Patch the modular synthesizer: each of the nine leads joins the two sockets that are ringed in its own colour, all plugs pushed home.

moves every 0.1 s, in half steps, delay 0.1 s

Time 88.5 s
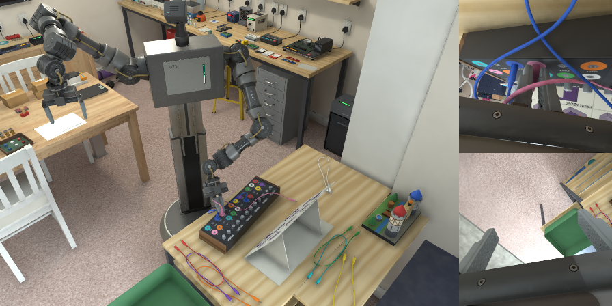C538 R348684539500600500596500528110e327608599 L491811534527571435592501539017e539743605

hold
hold
hold
hold
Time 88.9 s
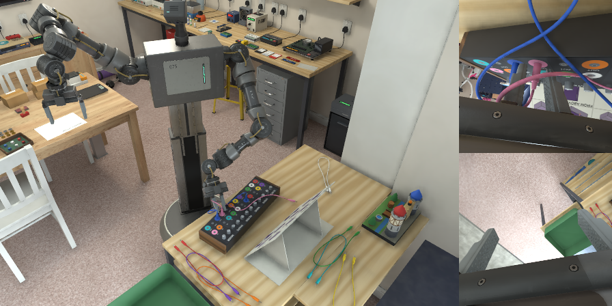C538 R348684539500600500596500528110e327608599 L491811534527571435592501539024e539743605

hold
L501500501
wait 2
L496490510
L491478520
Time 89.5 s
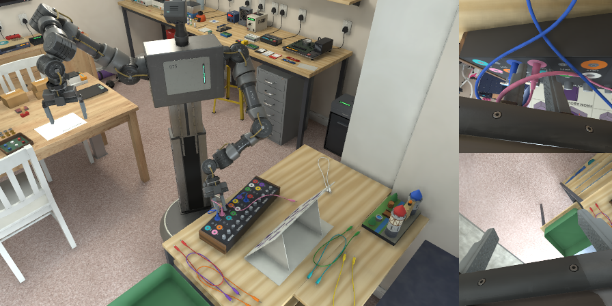C538 R348684539500600500596500528110e327608599 L491811534527571435592501539024e540743605

L487466532
L483456542
L480448548
L481446547
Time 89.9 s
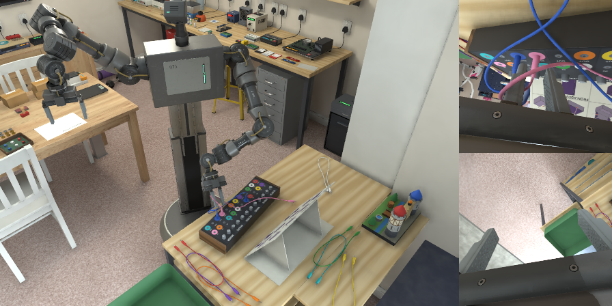C538 R348684539500600500596500528110e327608599 L488803542527571435592501539024e543742605

L484444538
L488444528
L494454514
L499468504
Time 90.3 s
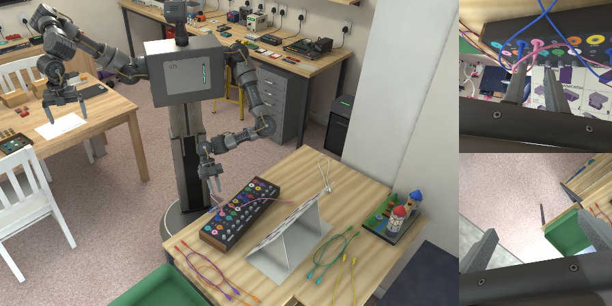C538 R348684539500600500596500528110e327608599 L485791549527571434592501538024e545741605

L503484500
hold
hold
L500500500
